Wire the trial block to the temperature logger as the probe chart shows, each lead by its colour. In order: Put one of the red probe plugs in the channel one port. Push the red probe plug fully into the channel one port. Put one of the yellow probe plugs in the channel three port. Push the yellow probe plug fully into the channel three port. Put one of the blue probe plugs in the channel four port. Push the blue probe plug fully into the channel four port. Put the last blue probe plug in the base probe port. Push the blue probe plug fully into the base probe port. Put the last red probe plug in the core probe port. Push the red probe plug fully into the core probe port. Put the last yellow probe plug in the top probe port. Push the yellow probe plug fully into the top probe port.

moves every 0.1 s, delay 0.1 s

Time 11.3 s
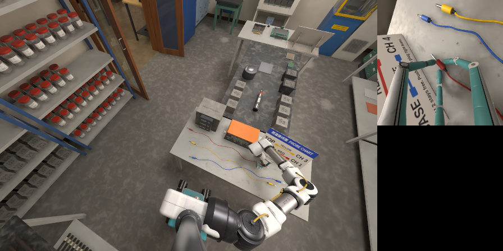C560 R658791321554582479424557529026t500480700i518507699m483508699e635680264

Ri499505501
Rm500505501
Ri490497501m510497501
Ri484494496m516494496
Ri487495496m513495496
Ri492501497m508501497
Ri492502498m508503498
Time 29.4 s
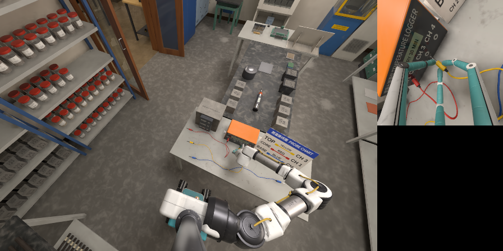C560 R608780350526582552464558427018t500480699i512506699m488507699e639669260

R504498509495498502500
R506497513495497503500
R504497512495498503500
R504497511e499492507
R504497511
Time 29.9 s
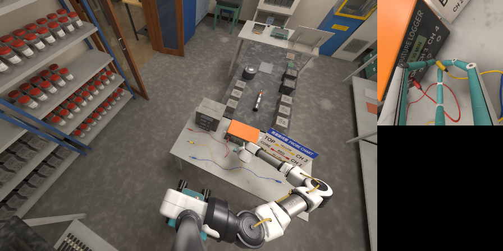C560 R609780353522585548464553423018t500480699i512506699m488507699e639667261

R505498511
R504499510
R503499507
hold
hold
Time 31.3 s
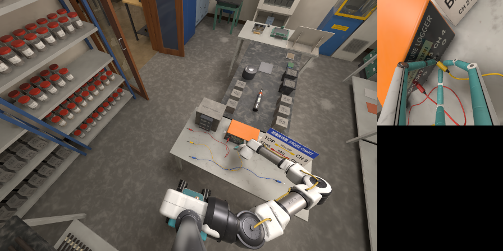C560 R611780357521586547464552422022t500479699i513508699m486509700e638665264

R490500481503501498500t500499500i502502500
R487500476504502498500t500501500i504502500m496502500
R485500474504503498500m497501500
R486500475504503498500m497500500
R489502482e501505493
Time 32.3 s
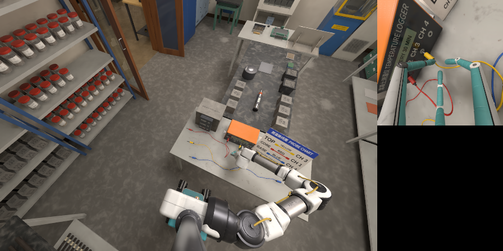C560 R606782347526582551463557427031t500478699i519511699m481511700e639670259

R501498504
R501495504
R501494504
R501494505t500498501
R502495506
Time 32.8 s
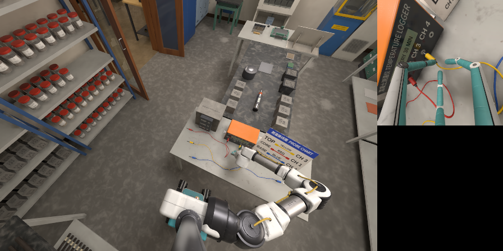C560 R607782348526582551463557427029t500481699i519511699m481511700e639669260

R503496507t500495502
R504497509t500493502
R504498510t500492502
R504498511
R505498512t500490502
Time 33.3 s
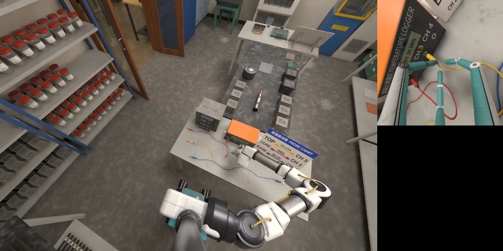C560 R608781350525582551463557427028t500483698i519511699m481511700e639669261

R506499513t500488503
R507499514t500485504
Rt500481505
Rt500477506
Rt500474507
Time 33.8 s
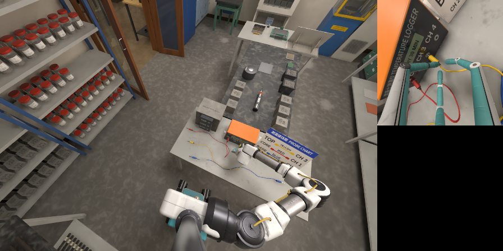C560 R609781353525582551463557427023t500490696i519511699m481511700e639669263

Rt500471507
Rt500469507
Rt500470506
Rt500475504
R504499507
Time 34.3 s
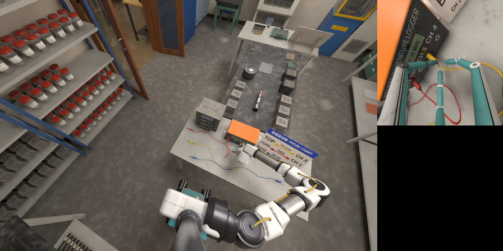C560 R609781353525582551463557426029t500482698i519511699m481511700e639669262

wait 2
R501498503t500488503i498499500m502499500
R498496496t500499501i495497499m506496498e501497498
R493490486t500506499i489494497m512493496
R490482476t500511497i485491494m516491494
R495473466500504500500t500498501i504502502m495503502
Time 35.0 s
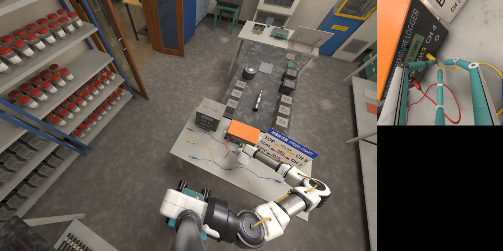C560 R609780352526582551463557427019t500482699i513508698m488507698e639668261

R506467463500508499500t500493502i509505503
R521472463500514499500
R532480465500519499500e509490467
R538489466500522500500e507491471
R539494469500524500500
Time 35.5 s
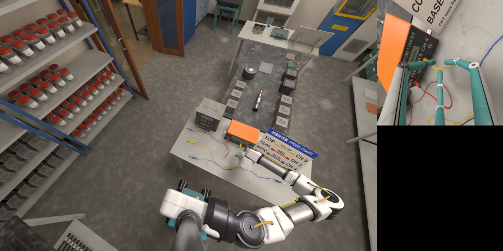C560 R613771339532582548455558432026t500480699i517509699m483510700e643664250

R538497471500525500500
R536499473500525499500
R536500474500525499500
R535501475500525499500
R534501475500525499500
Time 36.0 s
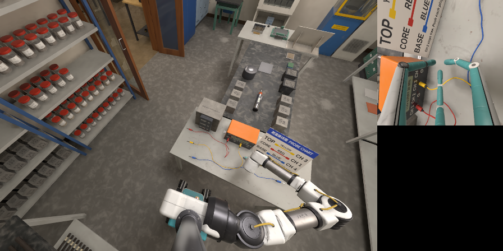C560 R629770327545582535435558450026t500480699i517509699m483510700e644663243

R534502475500525500500
R534503476500525500500e501498494
R534504476500524500500
R535505475499524499500
R536505475500525499500
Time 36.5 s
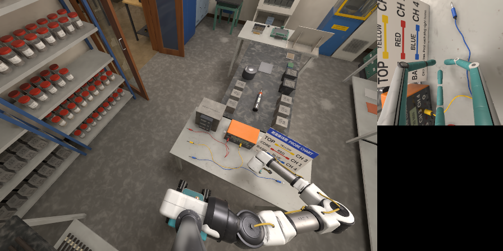C560 R643771316555582519423558474026t500480699i517509699m483510700e644663240

R537507474500525499500
R539509473500525500500
R540512471500524500500
R541515470500523500500
R536517472500519499500
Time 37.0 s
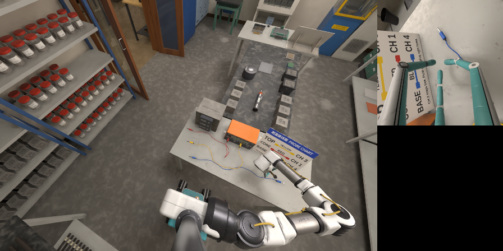C560 R659775305558582499418558501026t500480699i517509699m483510700e644664237

R529518476500514499500
R518513484
R509506490500504500500
hold
R500499498
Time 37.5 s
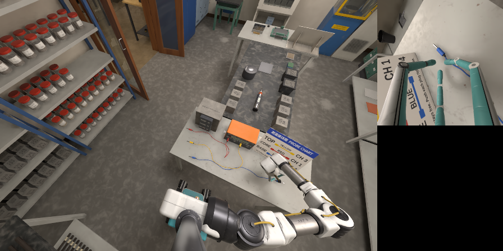C560 R669781296557581489420558515026t500480699i517509699m483510700e644666236

hold
hold
R508500493
R517503486500501500500e501496491
R526509479e501497489
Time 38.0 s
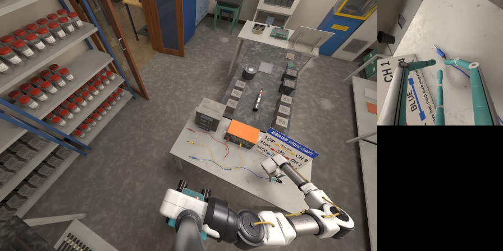C560 R671781295557581488420558516026t500480699i517509699m483510700e644666235

R528515477500502500500
R520518483
R511518489
R504516496
R500514498
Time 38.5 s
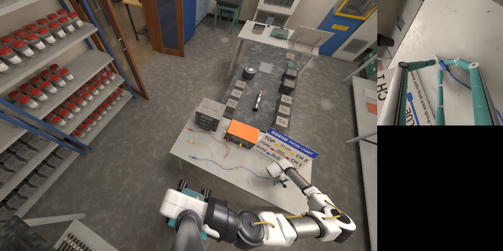C560 R679787288557581487420558517026t500480699i517509699m483510700e644666233

R499510499
hold
hold
Ri500502501
Rm500503501
hold
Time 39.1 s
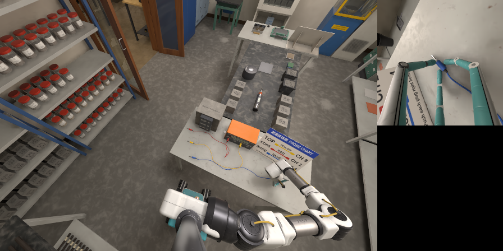C560 R680790288557581487420558517025t500480699i517508699m483508699e644667234

Ri491496501m509497501
Ri484493495m516493495
Ri487495496m513495496
Ri490499496m509500497
Ri490501497m509503498
hold
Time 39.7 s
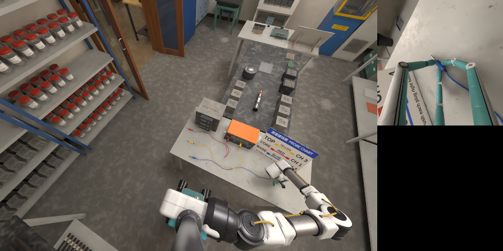C560 R679791288557581487420558517017t500480699i512504698m488504699e644668234

hold
hold
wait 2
R495493502
R491486505500498500500
R481477512500493499500
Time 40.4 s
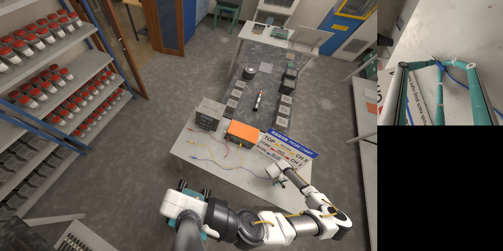C560 R679790288557581487420558517018t500480699i511505698m488507699e644667234

R471471518500486499500
R462471524500480500500
R456475527500476500500
R455480528500475500500
R456485527500474500500e501493500
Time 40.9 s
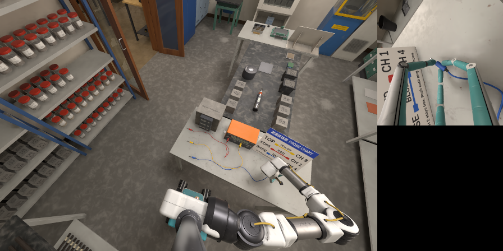C560 R667781297558581500419558500018t500480699i511505698m488509699e644664231

R458488527500474500500e501494501
R459491526500473500500
R460492526500473500500
R461494526501473500500
R462495527501474500500
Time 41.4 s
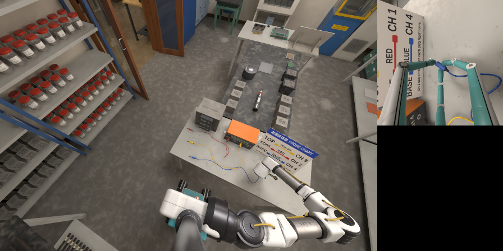C560 R651777309554581520424558471018t500480699i511504698m488509699e645663232

R462496528501474500500
R462497529500474500500
R462498530500473500500
R463499532501473500500e499499513
R463500535501473500500e499499516
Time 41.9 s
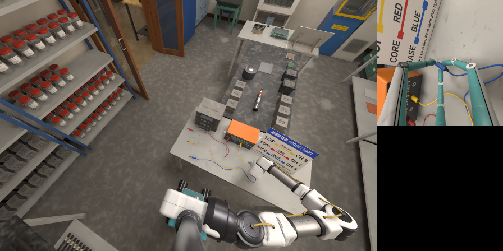C560 R636777322544581538439558447018t500480699i511504698m488509699e644664234

R463502540501473500500
R464504543500474500500
R471506543500479500500
R478507539500484500500
R487505528
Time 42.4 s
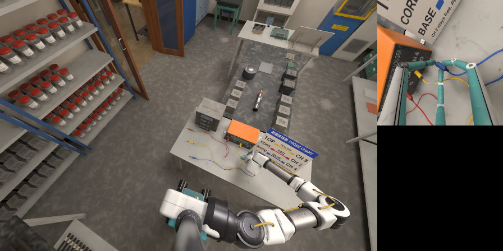C560 R623778338529581550460558429018t500480699i511504698m488509699e644664243

hold
hold
hold
hold
hold
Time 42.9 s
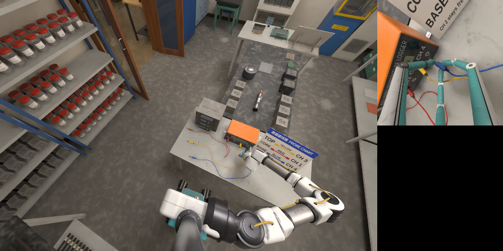C560 R620780344526581552464558427018t500480699i511504698m488509699e643666249

hold
R499498501500502500500
R500498504500505500500
R501498506500508500500
R501499507500509500500
R501498506500508500500
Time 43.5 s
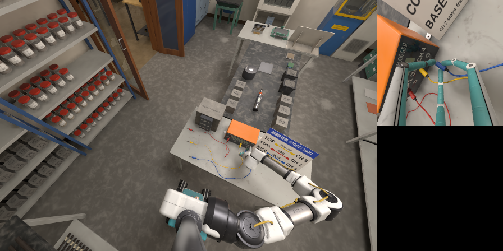C560 R621780345529581550459558430018t500480699i511504698m488509699e642666251

R501498506500507500500
R501498506500506499500
R502499507
R503499508e499497507
R503498508500501500500
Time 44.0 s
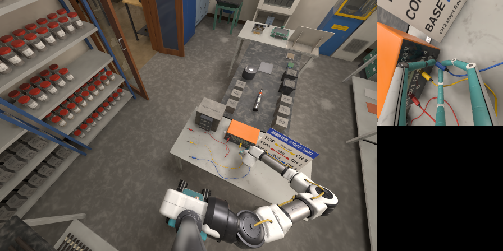C560 R622780348533581548454558433018t500480699i511504698m488509699e641668254

R504498509
R503498508
R502499506
hold
hold
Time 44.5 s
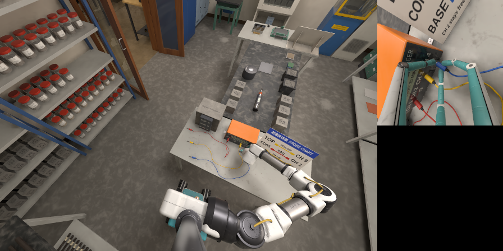C560 R624780351533582548454558433019t500480699i511505698m488511699e640667257

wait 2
R499498500i495499499m504498499
Ri500499500m500499500
R499498499t500499500i501500500m499500500
R498499499t500498500i501501500m499501500
R496499494500498500500t500497500i501502500m498501500
R494499489500496500500i502502500
R491499482500493500500t500501500
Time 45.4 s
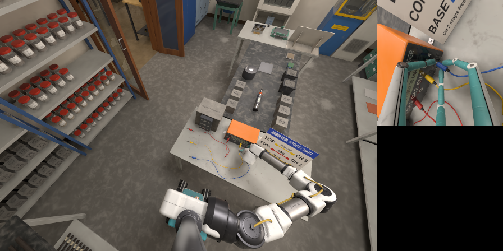C560 R624780350533581548454558433024t500478699i513506699m487512700e640667256

R489500476500491500500
R487500474500490500500t500501500i503502500m497500500
R488500476500491500500i504503500m496499499
R490502482i503502501m496499500
R494505489i502501501m498499500
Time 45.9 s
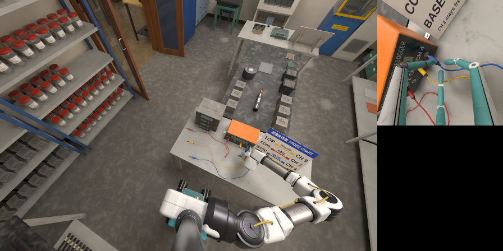C560 R620780343527582551461558428028t500479699i517509699m483512699e643666249

R496507495500498500500
R499507500e499502503
R500504503e499500505
R501501504
R501498504
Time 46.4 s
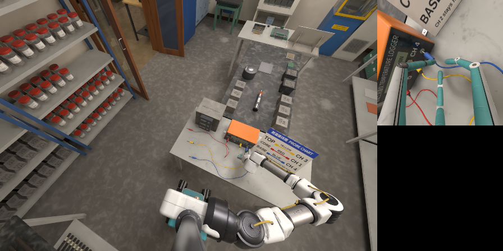C560 R619782341526581552464558427030t500479699i519510700m481511699e643667248

R501495504t500499501
R501494504
R502494505
R502495506t500496501
R503496508t500494501
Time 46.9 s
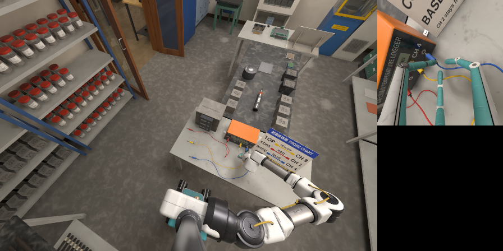C560 R619781342526582552464558427028t500482699i519510700m481511699e643666248

R503497509
R504498510t500492502
R504498510
R505498512t500490502
R505499513t500488503
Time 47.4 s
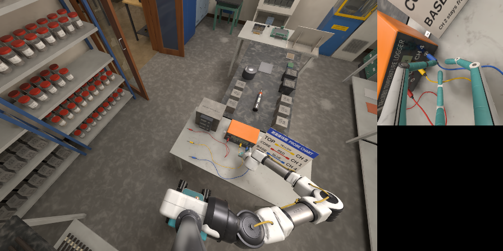C560 R621781345525582552464558427027t500485698i519510700m481511699e643666250

R506499513t500485504
Rt500481505
R505500510t500478506
Rt500475506
Rt500472507
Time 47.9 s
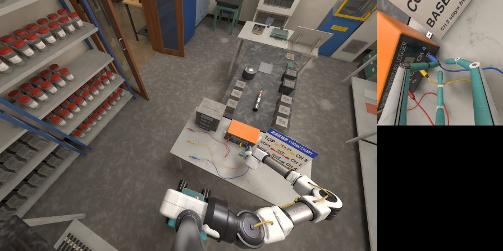C560 R622781347525582552464558427023t500490696i519510700m481511699e643666252

Rt500470507
Rt500474505
Rt500474504
hold
hold
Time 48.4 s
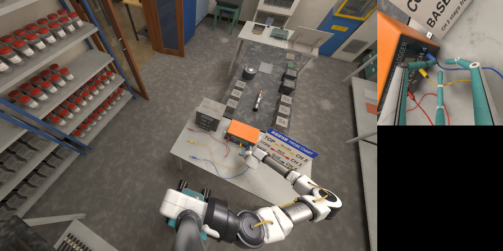C560 R622781347525582552464557427029t500481698i519510700m481511699e643666252

hold
R501498502t500493502i497499499m502498499
R497496495t500502500i491495498m508495498
R492489485t500508498i486492495m514492495e504494485
R484480474t500510497i486492495m514492495e506489478
R471471470500496500500t500496501i507504502m494504502
R459468474500491500500t500491503
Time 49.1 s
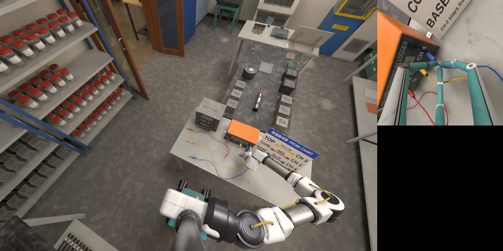C560 R620779343526582552464558427003t500489696i506503695m494503695e643665247

R449474482500484499500m490506504
R443482488500480499500
R440490491500476500500e500497502
R441494492500475500500e500497505
R444497493500474500500e499497508
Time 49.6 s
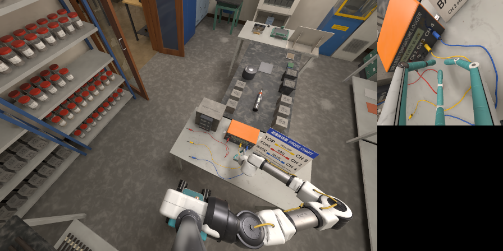C560 R601770336515581556479558421026t500480699i517509699m483510700e644662244

R446499493500474500500
R448500494500474500500
R450500495499474500500
R451500495499474500500
R452501495499474500500
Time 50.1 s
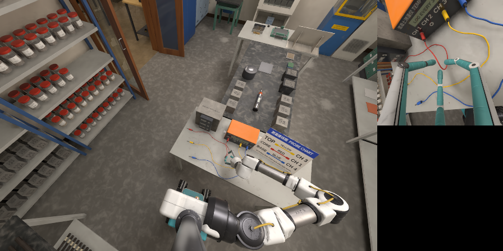C560 R579770334496581558507558419027t500480699i517509699m483510700e643662249

R452502495500474500500
R452503496500474500500
R451504496500474501500
R451504497500474501500e491501527
R450505496500474500500e489505528
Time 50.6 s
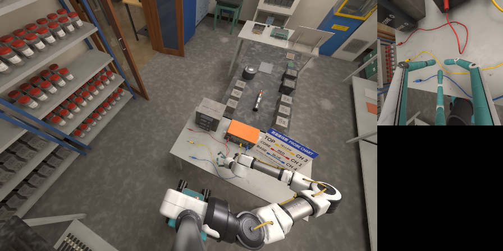C560 R559771332476582552535557426027t500480699i517509699m483510700e641662258

R449506496500474500500
R446508496500474500500
R444509496500474500500
R441513495499475500500e470494558
R440515494499476500500e463497560
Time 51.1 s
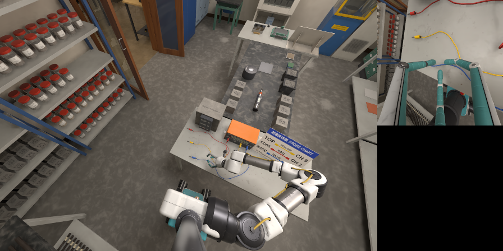C560 R539774330460582541558557442027t500480699i517509699m483510700e635663273

R446517494500480500500e464502552
R455517495500485500500
R470513495
hold
hold
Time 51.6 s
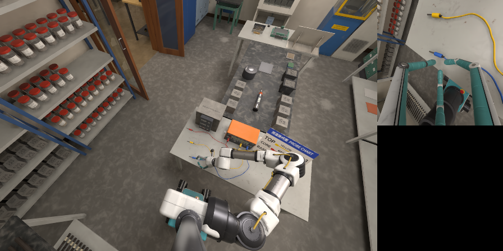C560 R519780327451582529571557459027t500480699i517509699m483510700e623665291

R497500499500499500500
hold
hold
R499499499
hold
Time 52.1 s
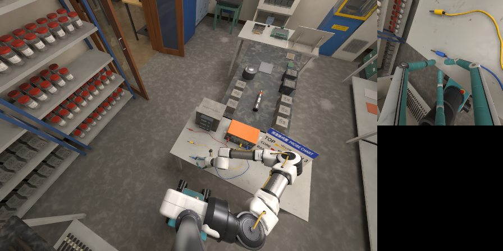C560 R518781327450582528572557460027t500480699i517509699m483510700e622665292

hold
hold
hold
R499500500
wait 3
R492501508
R486504517500499500500
R480510525
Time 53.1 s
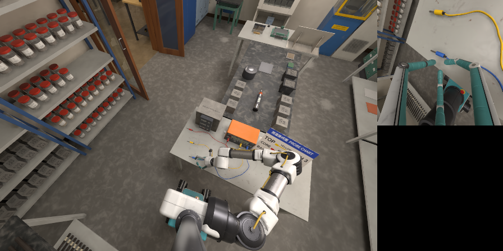C560 R517781328450582528572557460027t500480699i517509699m483510700e621665293

R479516527500498500500
R484519520
R491518510
R496517503e492511504
R498514500e495511501
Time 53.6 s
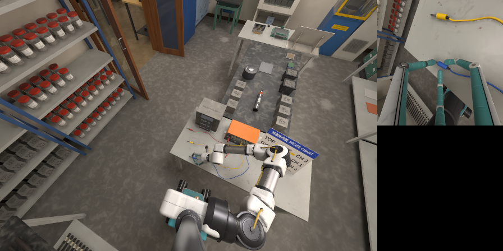C560 R512788336450582527572557461027t500480699i517509699m483510700e612667301

R499510500e497506501
Re499503500
hold
hold
Ri500502501
Ri500503501m499503501
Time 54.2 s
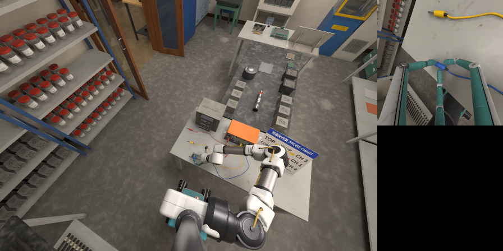C560 R512791336449582527572557461025t500480699i517508699m483508699e611670302

Ri491497501m509496501
Ri485493496m516493495
Ri488495496m513495495
Ri491500497m510499496
Ri491503498m509502498
hold
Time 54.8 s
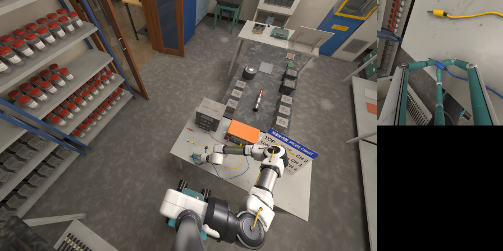C560 R511791336450582527572557461017t500480699i512505698m488503698e611670302

Ri492501498m509500498
hold
hold
hold
R500493501
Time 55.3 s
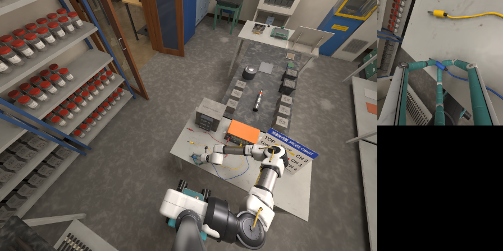C560 R512791336450582527572557461018t500480699i512505699m488505699e611670302

R502487503500502500500
R505480507500507500500e513494490
R508476510500513500500e520502481
R512475513500519500500e524510474
R515476516500522500500
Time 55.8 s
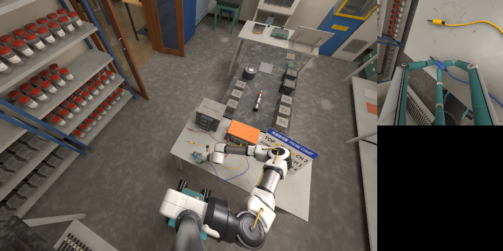C560 R514785339453582532567557453018t500480699i512508699m489504699e616670297

R518480518500525499500
R518484519501525499500
R518487520501526499500
R517489520501526500500
R517491521501526500500e502517490
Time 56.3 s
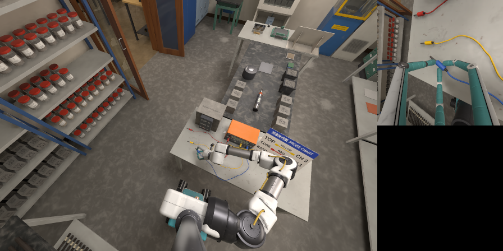C560 R521779347465582544551557435018t500480699i512508699m489504699e621676290

R515493521500526500500
R514494521500526500500
R512495522500526499500
R511497522501526499500
R510497523501526499500
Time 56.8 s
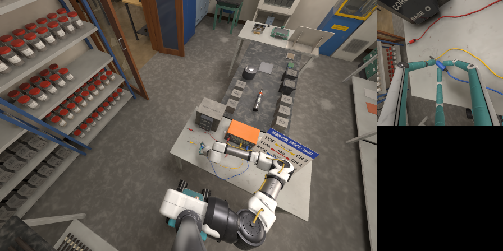C560 R529776357484582554523557421018t500480699i512508699m489504699e618684289

R510499524501526500500e483514510
R508499526500526500500
R507500527500525500500
R505501529500525499500
R504501530500525499500
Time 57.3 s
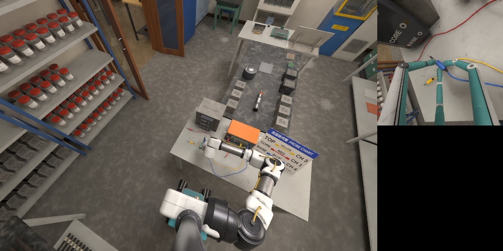C560 R534777366501582557498557418018t500480699i512508699m489504699e613688292

R502502532500526499500
R499503535501526500500
R496505536501525500500
R493505533501520500500
R492504530500515499500
